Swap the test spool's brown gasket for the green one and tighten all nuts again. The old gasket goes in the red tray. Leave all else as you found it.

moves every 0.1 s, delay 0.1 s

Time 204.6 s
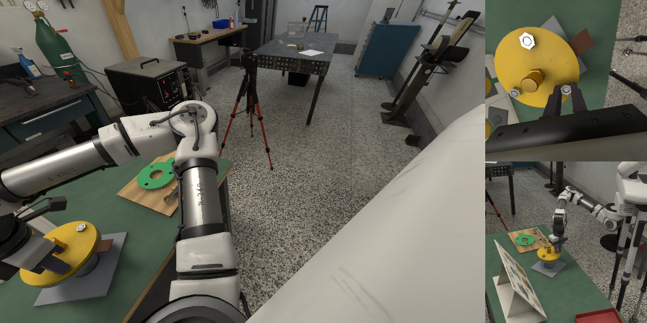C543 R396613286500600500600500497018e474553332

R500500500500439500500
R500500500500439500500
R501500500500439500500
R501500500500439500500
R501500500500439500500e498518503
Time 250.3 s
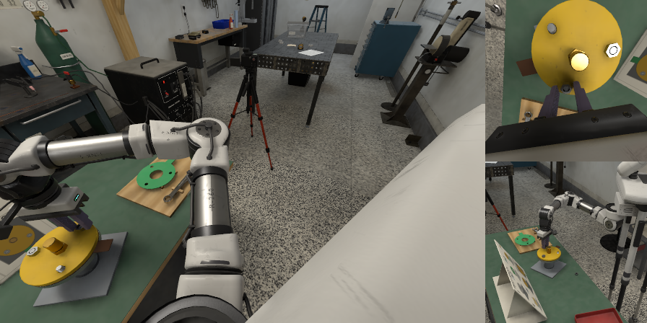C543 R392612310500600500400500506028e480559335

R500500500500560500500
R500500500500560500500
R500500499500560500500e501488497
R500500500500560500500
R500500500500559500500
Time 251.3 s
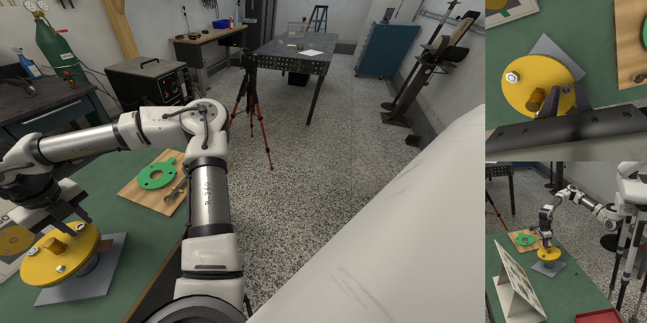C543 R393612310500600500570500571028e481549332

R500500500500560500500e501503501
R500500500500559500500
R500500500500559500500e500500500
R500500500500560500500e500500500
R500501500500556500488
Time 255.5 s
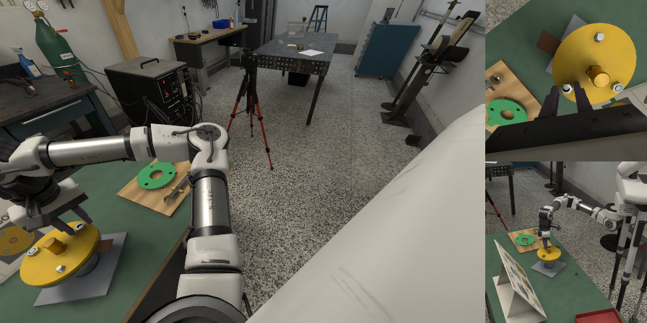C543 R392612310500600500423500436028e479563335

R500500500501560500500
R500500499501560500500
R500500499500560500500
R500500500500560500500
R500500500500560500500
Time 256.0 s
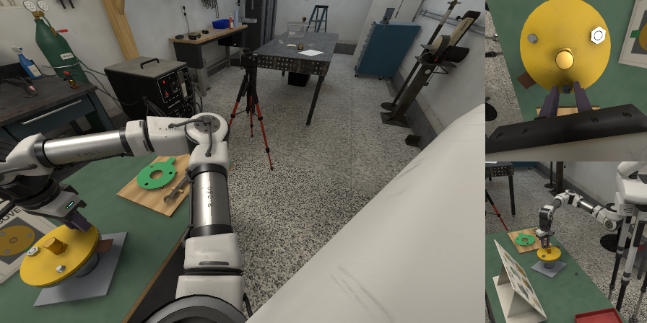C543 R393612310500600500408500539028e480556334

R500500500500559500500
R500500500500559500500
R500499500501560500500
R500500500501560500500e501490497
R500500500500560500500e501500500
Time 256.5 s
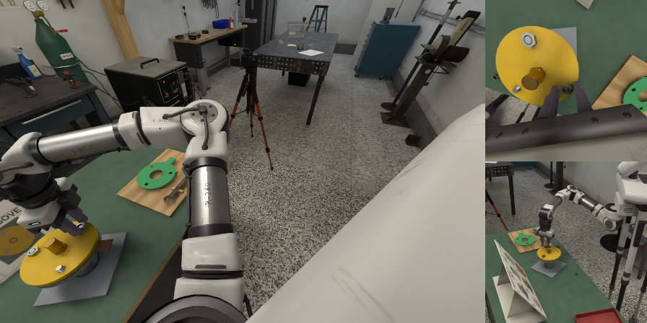C543 R393612310500600500492500600028e480549332

R500500500500560500500
R500500500500560500500e500503501
R500500500501560500500e500502501
R500500500501560500500e500499500
R500500500500560500500e500501500
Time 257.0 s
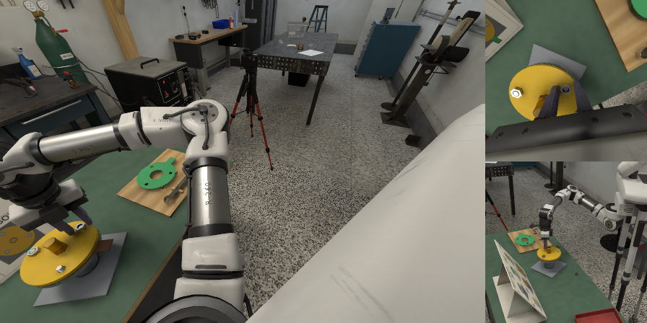C543 R393612310500600500585500553028e481549332

R500500499500560500500
R500500500500560500500e500498499
R500499500500559500500e499503501
R500500500500559500500
R500500501500556499485
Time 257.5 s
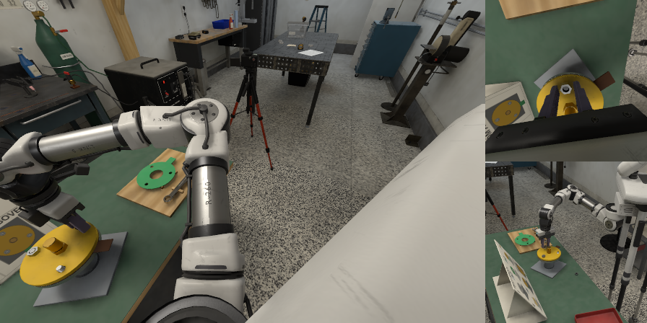C543 R393612310500600500586500450028e481548331

R500500500500536499500
R500500500500514500500
hold
R500500500
hold
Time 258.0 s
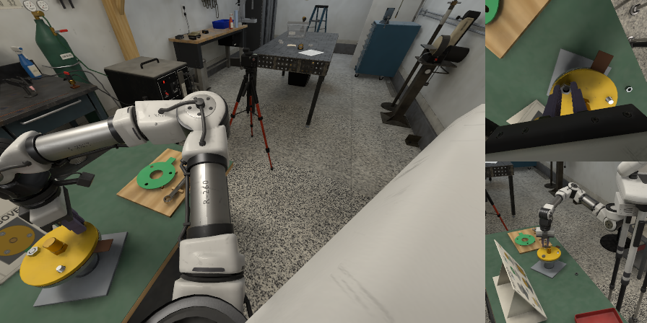C543 R393612310500600500566500425018e481544330

hold
R500500500500500500493
R500500500500500500504
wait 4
R500500500500476500500e500511504
R500500500500453500500
R500500500500443500500
R500500500500443500500
R500500500499443500500
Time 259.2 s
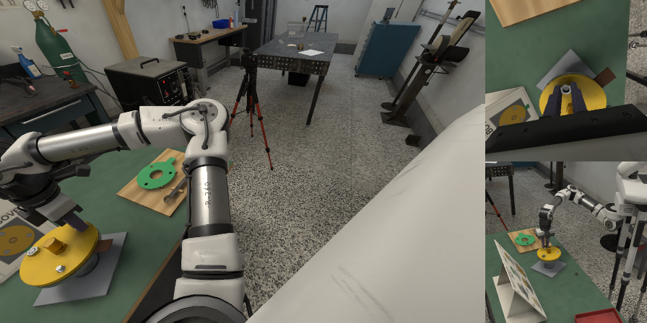C543 R393611310500600500598500479018e480551333

R500500500499442500500
R500500500499442500500
R501500500500442500500
R501500500500443500500
R501500500499443500500
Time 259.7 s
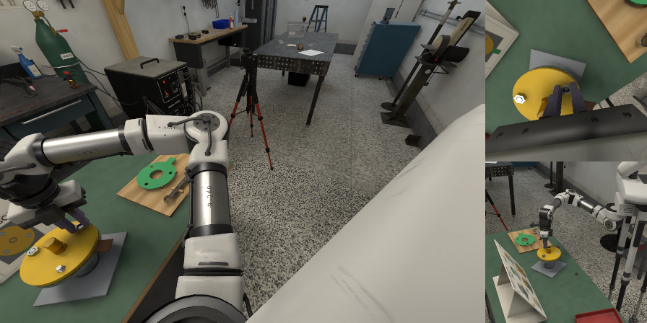C543 R393611310500600500567500575018e480558334

R501500500499442500500
R501500500500442500500
R501500501500442500500e497514502
R501500501499442500500
R501500501499443500500
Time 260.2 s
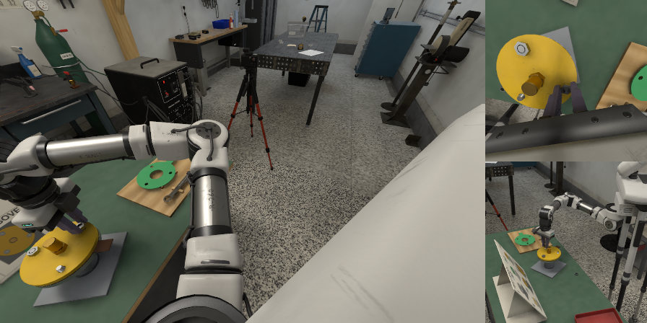C543 R392611310500600500468500595018e479565336

R501500501500443500500
R501500501500442500500e502497500
R501500501500442500500e501492499
R501500501500443500500
R501500501500443500500
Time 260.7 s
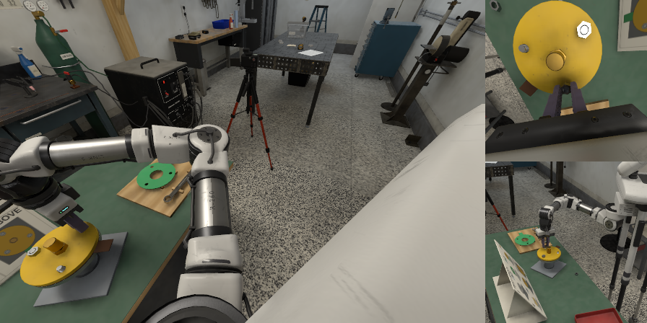C543 R392612310500600500402500520018e479566336

R501500501500442500500
R500500501500442500500e500494499
R500500501500443500500
R500500501500447500500e501499500
R500499501500466500500
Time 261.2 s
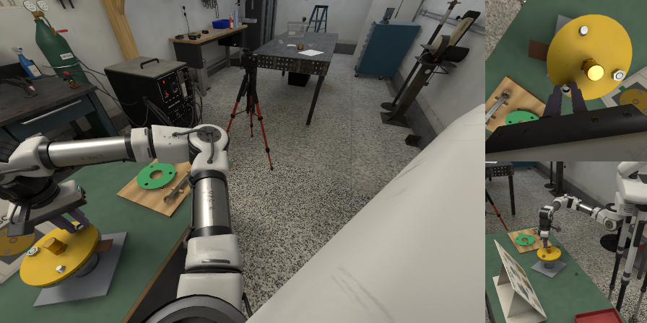C543 R392611310500600500434500425018e479566336

R500498501500487500500
hold
hold
hold
R500488500
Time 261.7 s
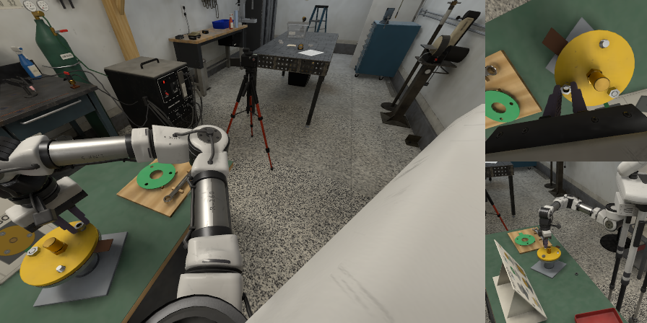C543 R393611310500600500450500413018e479566336

R500478501500502500500e501476496
R497477506500515500500e501467494
R493483513500530500500e499473494
R490495518500542500500
R489506521500549500500
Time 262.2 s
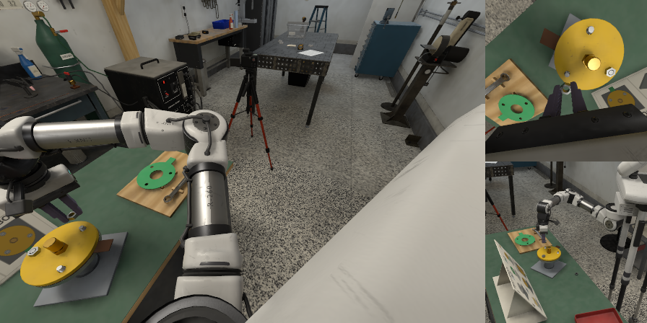C543 R390602315500600500421500438018e478554333

R488511522500551500500
R488512522500551500500
R488516522501552500500e490506500
R488521523501552500500e490510501
R488526523500552500500e490510501
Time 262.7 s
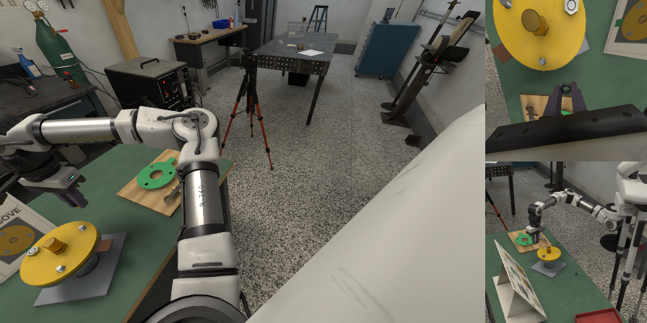C543 R384610327500600500404500527018e474555333

R488528522500552500500e491510501
R488529522501551500500
R488530522501551500500
R488530522501551500500
R489530521501548500500
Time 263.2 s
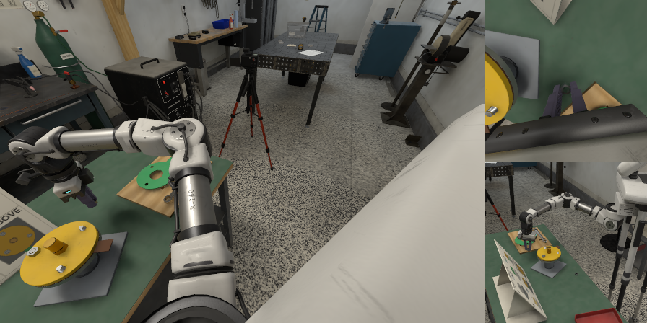C543 R377627339501600500474500597018e467561333

R492532515501535500500
R495533509500521501500
R498526504500509501500
R500517501
R500511500
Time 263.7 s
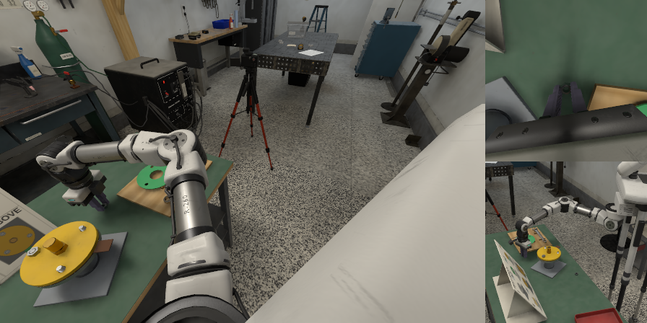C543 R375641343500600500501500600018e464568333

R500509500
R500505500
hold
hold
hold
R500501500500500500514
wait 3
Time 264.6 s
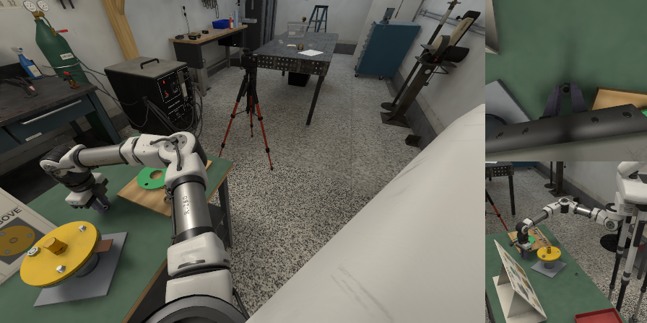C543 R375642343500600500501500600024e464569333

hold
hold
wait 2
R501490500
R501478499500502500500
R500466493500508500500
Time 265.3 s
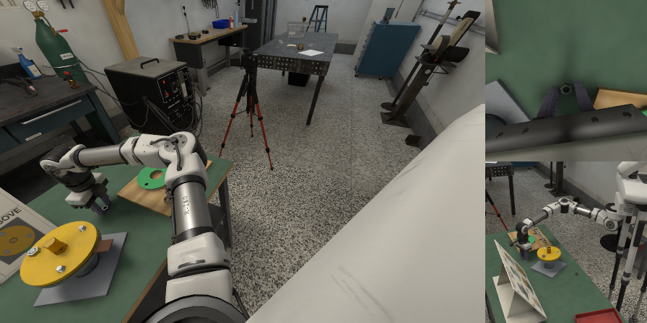C543 R375639343500600500501500600032e465567333

R499459485500516499500
R499456475500528499500
R498455467500538500500
R499456463500542500500
R499458462500544499500
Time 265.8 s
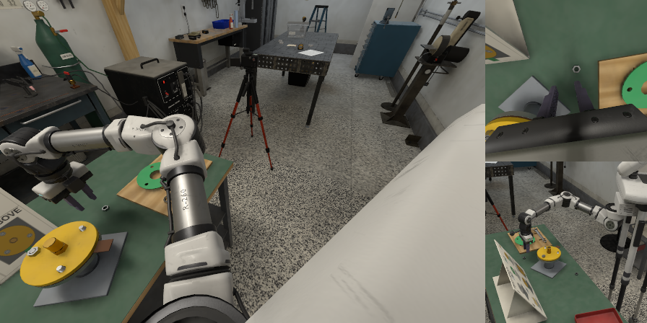C543 R375615329499600500553500585032e466552330

R498466460500548499500e496483493
R498474457500550499500e494498497
R498481456500551500500e492500497
R498484456500551500500e491500497
R499489459500549500500e490495495
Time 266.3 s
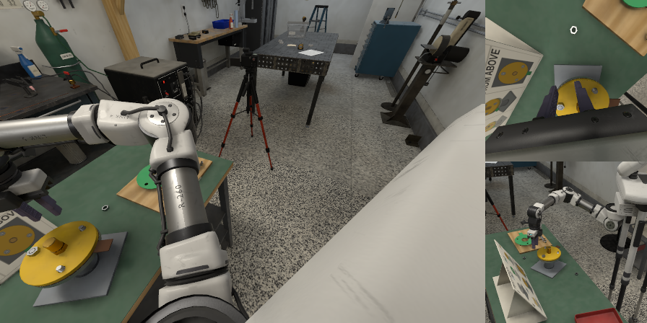C543 R374601307500600501599500512032e462546327

R499495464499544500500e489502497
R499504474499532500500e490507499
R499511485500519499500
R500510493500509499500
hold
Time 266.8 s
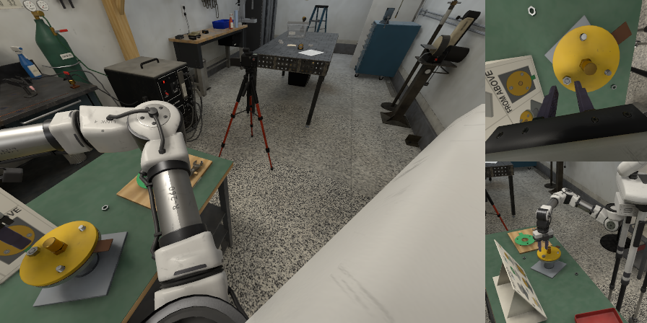C543 R373603295500600501593500463032e458547326

R500500500
hold
hold
hold
hold
R500509500
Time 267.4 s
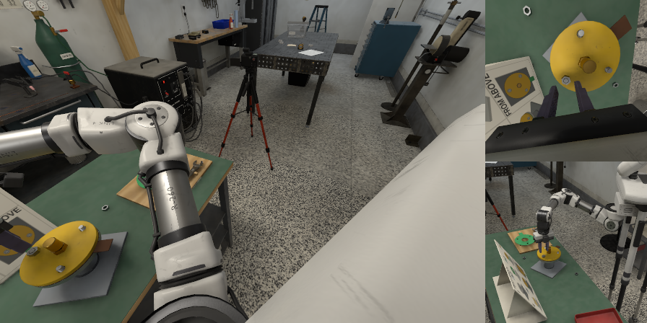C543 R373603295500600500593500462032e458548326

R500518501
R500519501
R500516501
R500513500
R500510500
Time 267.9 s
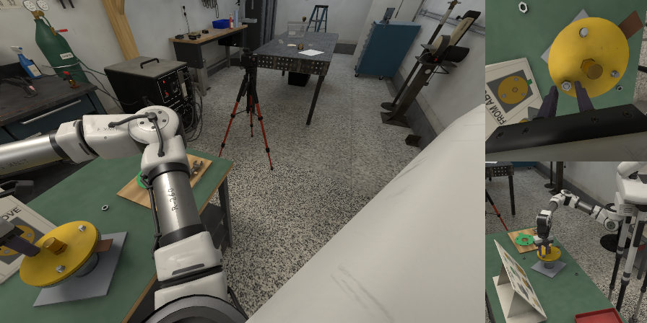C543 R373611295500600500593500462032e458551327

R500506500
hold
hold
R500500500500500500482
hold
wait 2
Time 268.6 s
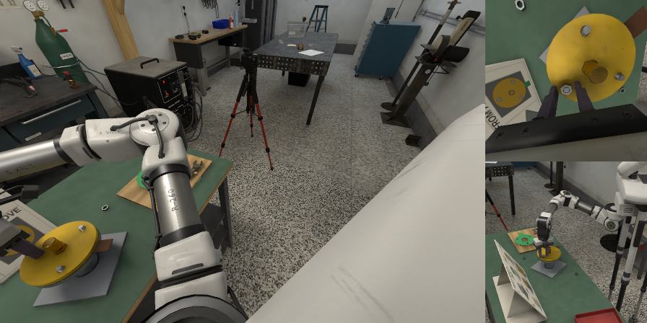C543 R373613295500600500593500462032e458552327

hold
hold
hold
R499499500500500501493
R499499500500500501504
hold
R499499500500500500500
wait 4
R500499500500475500500
R500499500500450500500
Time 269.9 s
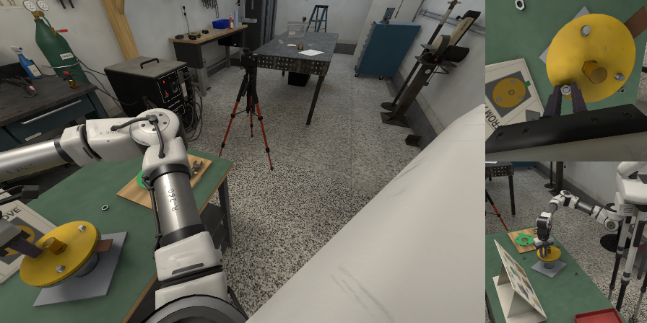C543 R373613295500600500597500474018e458553328

R500499500499439500500
R500499500499439500500
R500499500499439500500
R500499500500439500500
R500499500500439500500
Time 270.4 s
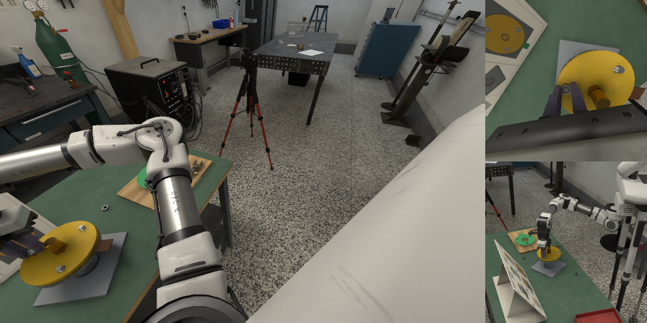C543 R373613295500600500566500575018e457559329

R501499500499439500500e500514503
R501499501499439500500
R501499501499439500500
R501499501500439500500
R501499501500439500500
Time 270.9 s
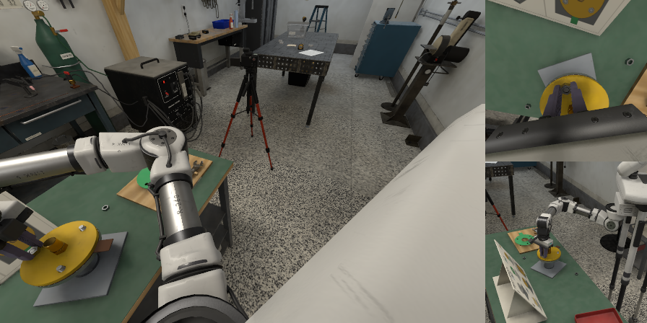C543 R373613295500600500472500596018e456564330

R501499501500439500500
R501499501500439500500
R501499502499439500500
R500499502499439500500
R500499502500440500500
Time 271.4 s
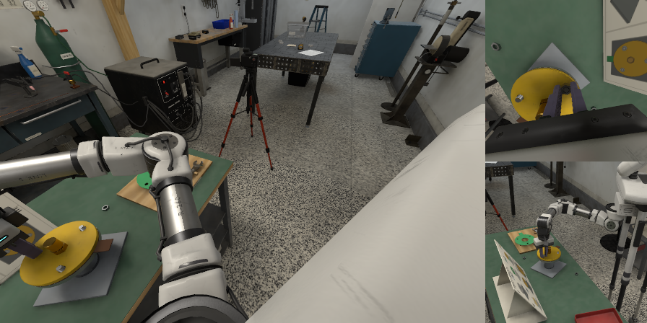C543 R374613295500600500401500517018e456568330

R500499502500440500500e501496500
R500500502500439501500e502493500
R500500502500439501500
R500500502500439501500
R500500502500443500511
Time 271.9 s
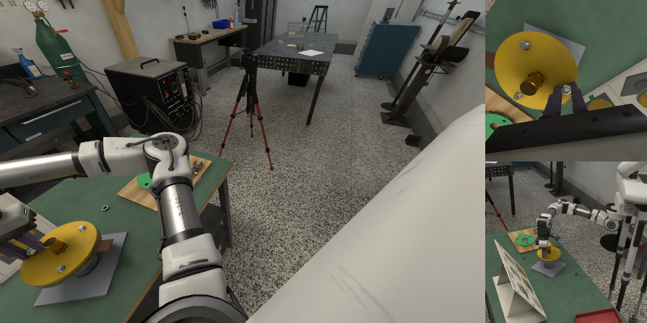C543 R374613295500600500450500414018e456568330

R500500501500464500500
R499500501500486500500
R500500501
R500500500
hold
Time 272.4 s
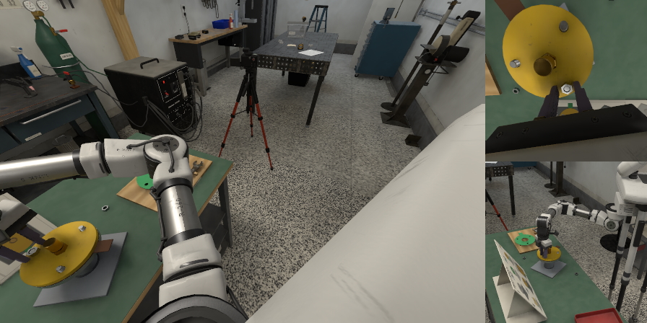C543 R373613295500600500480500402029e456569330

hold
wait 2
R500500500500524500500
R500500500501548500500
R500499500501559500500
R500499500500560500500
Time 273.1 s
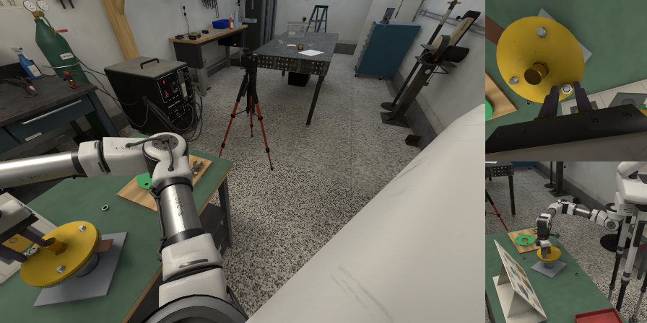C543 R373613295500600500432500427029e456566330

R500500500500560500500
R500501500500560500500
R500500500500560500500
R500499500500560500500e503494500
R500500500500560500500
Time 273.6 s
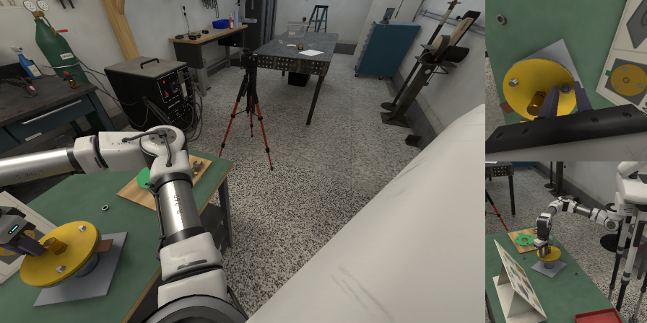C543 R373613295500600500404500527029e457562330

R500500500500560500500
R500500500501560500500
R500500500501560500500
R500500500500560500500
R500500500500560500500
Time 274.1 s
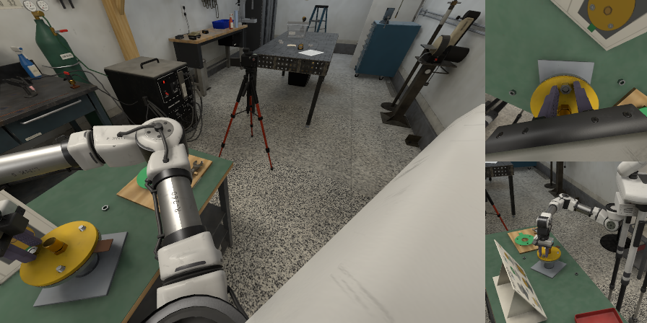C543 R373613295500600500491500600029e458556329

R500500500500560500500e501491498
R500500499500559500500
R500500500500559500500
R500500500500560500500
R500500500500560500500
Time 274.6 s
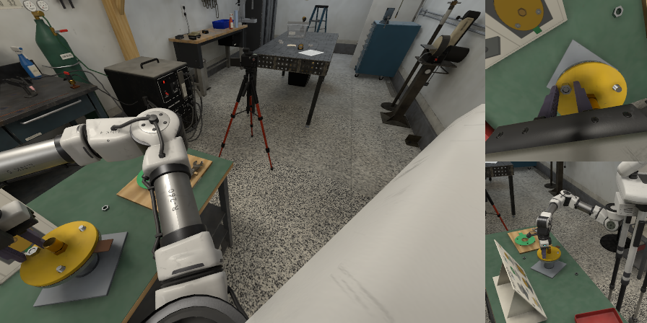C543 R373613295500600500577500563029e458550327

R500500500500560499500e500495498
R500499500500560499500e499502500
R500500500501560500500
R500500500501560500500
R500500499500556500487e501488496
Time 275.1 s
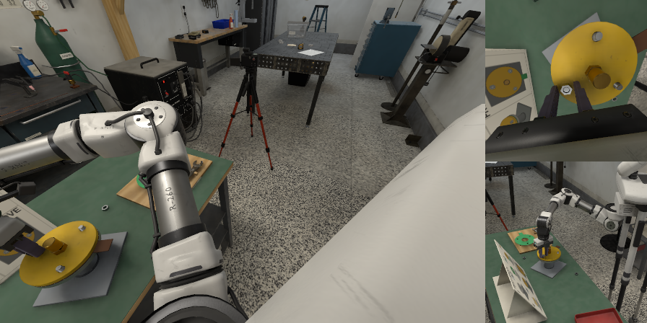C543 R374613295500600500587500451029e459546326

R500500500500536500500
hold
R500500500
hold
hold
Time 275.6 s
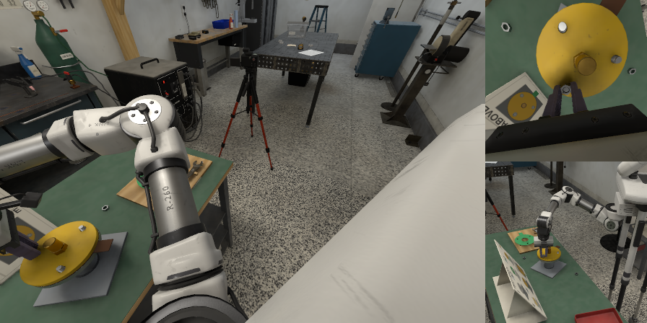C543 R374613295500600500575500434018e459544325

hold
R500500500500500500497
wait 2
R500499500500475500500
R500499500500451500500
R500499500499440500500
R500499500499439500500
R500499500500439500500
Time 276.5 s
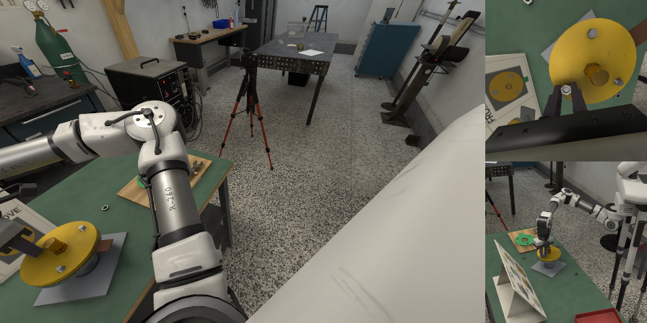C543 R374613295500600500600500495018e458550327

R500499500500439500500
R500499500500439500500
R500499500499439500500
R501499500499439500500
R501499500499439501500
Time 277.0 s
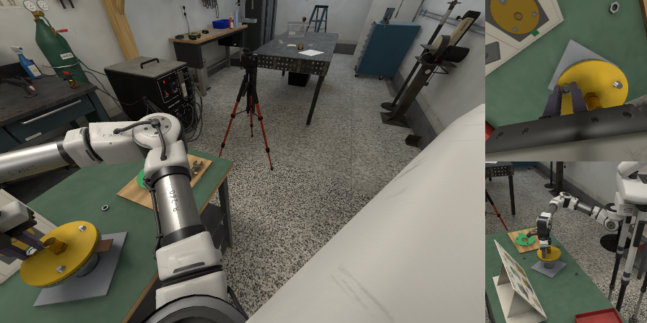C543 R373613295500600500549500587018e457557329

R501499500500439501500
R501499501500439500500
R501499501500439500500
R501499501500439500500
R501499501500439500500
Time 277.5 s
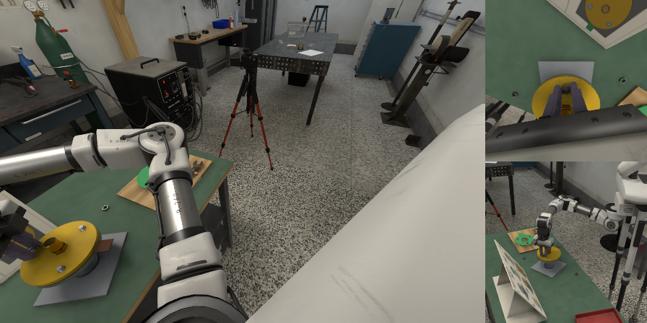C543 R373613295499600500443500582018e457562330

R501499501500439500500
R501499501500439500500
R500499501500439500500
R500499501500439500500e499510501
R500500501500439500500
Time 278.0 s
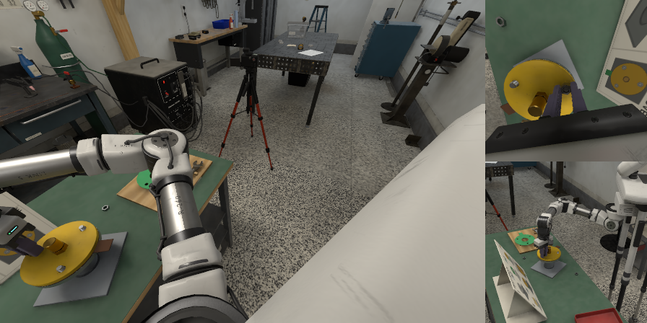C543 R373613295500600500401500485018e456567330

R500500502500439500500
R500500501500439500500
R500500501500439500500e500492499
R500500501500443500510
R500500501500463500500
